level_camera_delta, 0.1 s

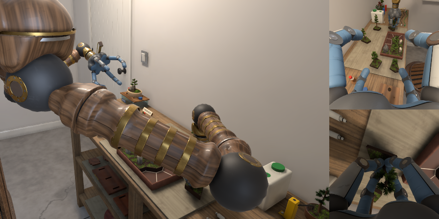R 157 626 806, 0 100 0, -28 0 96, 5, tips 0 -13 179, 14 0 179, 0 12 179, -11 0 179. L -248 353 1289, 71 34 -61, -28 -67 -69, 131, tips 0 76 179, 76 0 179, 0 -75 179, -76 0 179. Base. Camera 690, 2 38 93, 100 -6 0

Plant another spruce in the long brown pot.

R500481500500500500495t500508496i489500494m501488493r510500494 L500500500500500500501t500500500i499500501m500500500r499500500 B500500500
